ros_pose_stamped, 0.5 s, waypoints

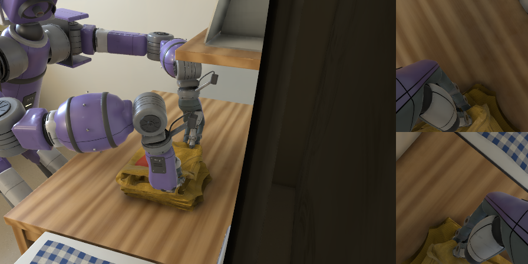R 654 -122 98, -5 74 -67, 21 -65 -73, 0, tips 14 38 124, 22 50 126, 6 51 126, -12 47 122. L 625 36 98, 21 -72 -67, 2 -68 73, 0, tips 14 -37 125, 21 -52 126, 3 -50 127, -13 -47 121. Base. Camera 933 -708 592, -32 81 -49, 92 38 3
right_pose: {position: {x: 0.6536, y: -0.1217, z: 0.0979}, orientation: {x: -0.907, y: -0.104, z: -0.021, w: 0.407}}
right_gripper: {position: 0.0000}
right_thumb: {thumb_x: 0.0142, thumb_y: 0.0384, thumb_z: 0.1243}
right_index: {index_x: 0.0220, index_y: 0.0500, index_z: 0.1256}
right_middle: {middle_x: 0.0061, middle_y: 0.0506, middle_z: 0.1263}
right_ring: {ring_x: -0.0123, ring_y: 0.0465, ring_z: 0.1219}
left_pose: {position: {x: 0.6250, y: 0.0365, z: 0.0979}, orientation: {x: 0.912, y: 0.050, z: 0.091, w: 0.398}}
left_gripper: {position: 0.0000}
left_thumb: {thumb_x: 0.0143, thumb_y: -0.0366, thumb_z: 0.1246}
left_index: {index_x: 0.0207, index_y: -0.0523, index_z: 0.1260}
left_middle: {middle_x: 0.0035, middle_y: -0.0502, middle_z: 0.1271}
left_ring: {ring_x: -0.0129, ring_y: -0.0474, ring_z: 0.1214}
base: {forward: 0.0000, left: 0.0000, turn_left: 0.000}

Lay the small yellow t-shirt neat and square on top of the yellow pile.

right_pose: {position: {x: 0.6579, y: -0.1217, z: 0.0856}, orientation: {x: -0.905, y: -0.087, z: 0.016, w: 0.416}}
right_thumb: {thumb_x: 0.0199, thumb_y: 0.0761, thumb_z: 0.1040}
right_index: {index_x: 0.0179, index_y: 0.0260, index_z: 0.1126}
right_middle: {middle_x: 0.0048, middle_y: 0.0371, middle_z: 0.1182}
right_ring: {ring_x: -0.0123, ring_y: 0.0464, ring_z: 0.1218}
left_pose: {position: {x: 0.6298, y: 0.0390, z: 0.0854}, orientation: {x: 0.906, y: 0.070, z: 0.056, w: 0.414}}
left_thumb: {thumb_x: 0.0203, thumb_y: -0.0758, thumb_z: 0.1039}
left_index: {index_x: 0.0190, index_y: -0.0288, index_z: 0.1139}
left_middle: {middle_x: 0.0054, middle_y: -0.0353, middle_z: 0.1185}
left_ring: {ring_x: -0.0129, ring_y: -0.0473, ring_z: 0.1214}
base: {forward: 0.0001, left: 0.0001, turn_left: 0.000}
